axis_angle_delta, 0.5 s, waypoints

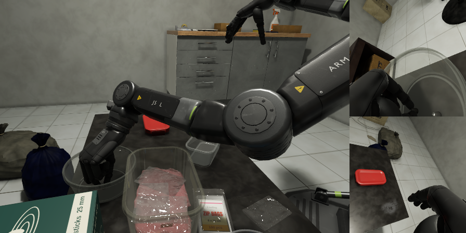R 465 -51 848, 0 0 -100, 100 0 0, 96, tips 15 -12 123, 21 106 124, 4 106 125, -13 107 122, -28 104 102. L 633 454 524, -17 6 -98, -34 -94 0, 0, tips 15 -37 124, 16 -56 126, 6 -44 73, -10 -40 65, -22 -39 58. Camera 272 701 875, 49 -78 -39, -84 -54 2

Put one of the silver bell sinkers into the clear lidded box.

right position: 0.0 0.0 0.0; rotation: 0.69 -0.70 -0.17 0.1
left position: 0.0 0.1 1.3; thumb: 0.0 -0.2 0.0; index: 0.0 0.3 -0.1; middle: 0.0 0.0 -0.1; ring: 0.0 -0.1 -0.1; little: 0.0 0.0 0.0
